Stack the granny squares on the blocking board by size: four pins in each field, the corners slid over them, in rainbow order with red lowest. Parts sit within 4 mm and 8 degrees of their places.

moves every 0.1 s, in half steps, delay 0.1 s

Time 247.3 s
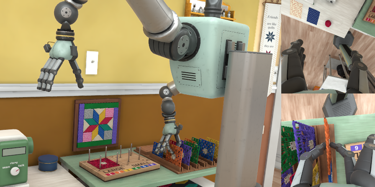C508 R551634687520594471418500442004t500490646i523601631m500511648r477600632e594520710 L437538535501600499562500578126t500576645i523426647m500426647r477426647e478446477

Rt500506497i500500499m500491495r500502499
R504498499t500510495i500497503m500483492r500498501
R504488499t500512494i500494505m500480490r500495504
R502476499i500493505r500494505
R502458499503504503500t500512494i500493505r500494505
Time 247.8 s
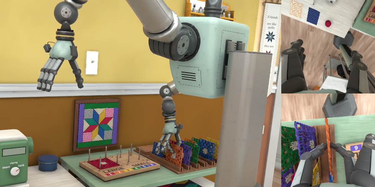C508 R551632687520594471418500442001t500491645i523596635m500510646r477597634e596519710 L437538535501600499562500578126t500576645i523426647m500426647r477426647e478446477

R500446497502506509500i500493505r500493505
R491442495501512517500i500493504r500494504
R478450492503518523500i500493504r500495503
R457462486503522529500m500480491r500495503
R438474481502524532500i500495503r500495503
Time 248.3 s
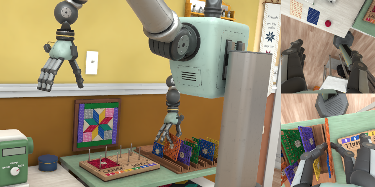C508 R545618685499596473412486454001t500491644i523585642m500510646r477588640e610512710 L437538535501600499562500578126t500576645i523426647m500426647r477426647e478446477

R431482478504524530500i500495503r500495503
R427484477504522530500
R429484475504522530500e509502498
R429484475504522530500
R427482477504522530500
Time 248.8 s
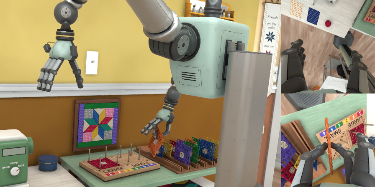C508 R525614679467592480411463472000t500491644i523581644m500510647r477584643e614513709 L437538535501600499562500578126t500576645i523426647m500426647r477426647e478446477

R429484475502524532500
R431486476502524532500
R429484475505522532500
R426484475505522532500
R427486474505522532500
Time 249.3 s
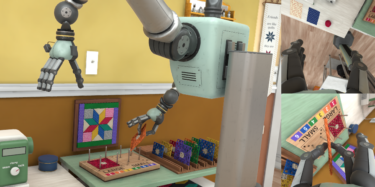C508 R503609673439579493422439490000t500491644i523580645m500510647r477583643e612521708 L437538535501600499562500578126t500576645i523426647m500426647r477426647e478446477

R427486474505522532500
R429486475504522530500e462550485
R426486475505522532500e452558479
R427486474505522532500e449566472
R429488473505522532500
